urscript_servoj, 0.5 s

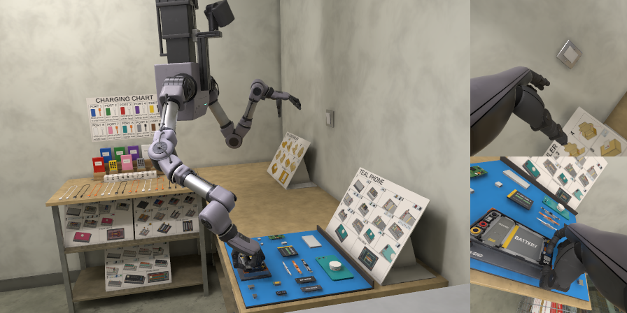R joints -3 50 61 85 -41 -51, 376 -632 36, 0 0 -100, 99 17 0, 14, tips 15 25 109, 22 65 110, 5 43 70, -11 41 62, -27 38 56. L joints 18 14 140 0 -100 0, 480 345 444, 35 24 -91, -93 1 -35, 96, tips 15 12 123, 26 -105 124, 5 -106 125, -16 -106 122, -40 -102 103. Torso joints 570. Base. Camera 554 -1721 665, -18 96 -22, 98 17 -5
servoj([-0.0547, 0.8667, 1.0675, 1.4800, -0.7107, -0.8892]) # right
rq_move(218) # right
set_thumb([0.015, 0.025, 0.109]) # right
set_index([0.022, 0.065, 0.110]) # right
set_middle([0.005, 0.043, 0.070]) # right
set_ring([-0.011, 0.041, 0.062]) # right
set_little([-0.027, 0.038, 0.056]) # right
servoj([0.3174, 0.2425, 2.4415, 0.0013, -1.7490, -0.0008]) # left
rq_move(0) # left
set_thumb([0.015, 0.012, 0.123]) # left
set_index([0.026, -0.105, 0.124]) # left
set_middle([0.005, -0.106, 0.125]) # left
set_ring([-0.016, -0.106, 0.122]) # left
set_little([-0.040, -0.102, 0.103]) # left
set_torso([0.570])
set_base([0.000, 0.000, 0.0000])

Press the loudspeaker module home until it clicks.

servoj([-0.0786, 0.8952, 1.1008, 1.4793, -0.7003, -0.8353]) # right
rq_move(242) # right
set_thumb([0.015, 0.032, 0.109]) # right
set_index([0.021, 0.059, 0.109]) # right
set_middle([0.005, 0.043, 0.074]) # right
set_ring([-0.011, 0.040, 0.066]) # right
set_little([-0.027, 0.038, 0.059]) # right
set_base([0.000, 0.000, 0.0004])
